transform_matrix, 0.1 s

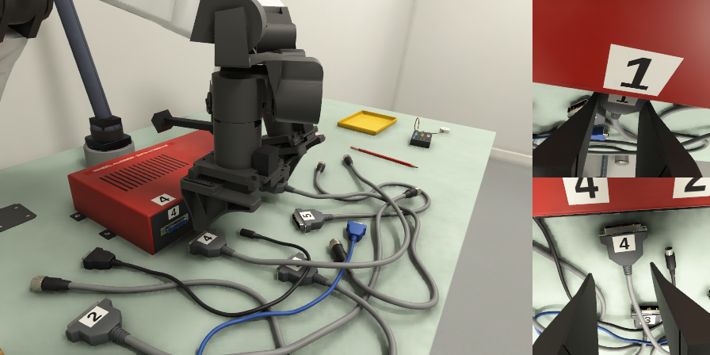R 376 -95 66, 2 0 -100, -14 99 0, 55. L 367 91 39, 35 3 -94, -1 100 3, 40. Camera 665 -405 334, -49 75 -44, 83 56 5
right matrix: -0.989 -0.145 0.019 0.376 -0.145 0.989 0.003 -0.095 -0.019 0.000 -1.000 0.066; gripper: 0.055
left matrix: -0.937 -0.011 0.350 0.367 0.001 0.999 0.034 0.091 -0.350 0.033 -0.936 0.039; gripper: 0.040

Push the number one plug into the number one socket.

right matrix: -0.990 -0.143 0.018 0.376 -0.143 0.990 0.003 -0.095 -0.018 0.000 -1.000 0.067
left matrix: -0.937 -0.008 0.349 0.364 0.000 1.000 0.022 0.091 -0.349 0.021 -0.937 0.039; gripper: 0.030
